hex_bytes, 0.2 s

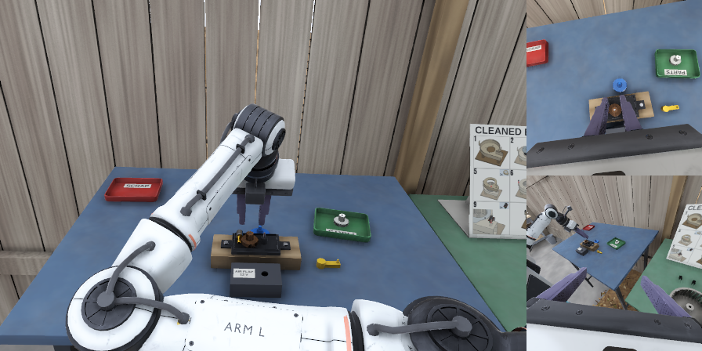R 559 273 398, -63 54 56, 77 33 54, 128. L 1 425 634, -1 89 45, 100 0 3, 27. Camera 520, 3 46 89, 100 -6 0

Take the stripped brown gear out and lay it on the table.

8008018008008008000007967DE7CA800800800C96
